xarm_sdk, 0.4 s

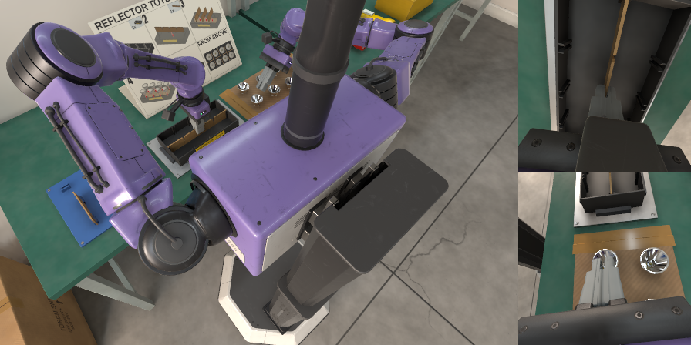R 429 -253 60, -10 70 -71, 99 14 0, 4. L 431 2 35, 1 0 -100, -100 -5 -1, 2. Base. Camera -120 245 726, 38 -35 -86, -64 -76 3
right.set_servo_cartesian([429.3, -253.4, 59.7, 180.0, -44.8, 98.3])
right.set_gripper_position(35)
left.set_servo_cartesian([431.2, 1.7, 34.7, -179.7, -0.1, -87.0])
left.set_gripper_position(18)
base.move(0.0, 0.0, 0.0)

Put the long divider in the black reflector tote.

right.set_servo_cartesian([429.4, -253.2, 59.6, 180.0, -44.8, 98.3])
right.set_gripper_position(63)
left.set_servo_cartesian([431.1, 2.1, 34.5, -179.7, 0.0, -87.0])
left.set_gripper_position(235)
